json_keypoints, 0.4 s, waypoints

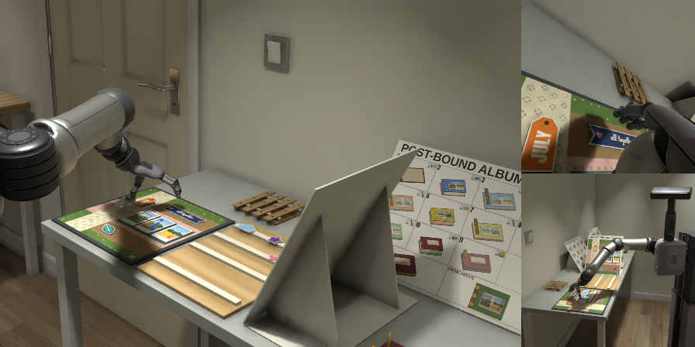R 635 -53 845, 11 -2 -99, 55 -83 8, 81, tips 13 -24 95, 18 100 98, 3 101 98, -10 101 95. Base. Camera -723 -888 1509, 87 35 -35, 38 -92 3
{"arm": {"points": [621.8, -50.7, 964.2, 607.2, -11.0, 841.1, 663.0, -94.4, 848.8], "thumb": [12.6, -24.0, 95.1], "index": [17.7, 99.5, 98.3], "middle": [3.4, 101.5, 98.0], "ring": [-10.1, 101.3, 95.3]}, "base": [0.0, 0.0, 0.000]}

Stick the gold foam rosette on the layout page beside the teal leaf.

{"arm": {"points": [577.7, -8.5, 983.6, 557.7, 23.0, 858.9, 622.4, -53.3, 869.9], "thumb": [12.8, -15.3, 101.2], "index": [17.7, 89.3, 104.8], "middle": [3.4, 90.9, 104.8], "ring": [-10.0, 90.9, 102.2]}, "base": [0.0, 0.1, 0.000]}
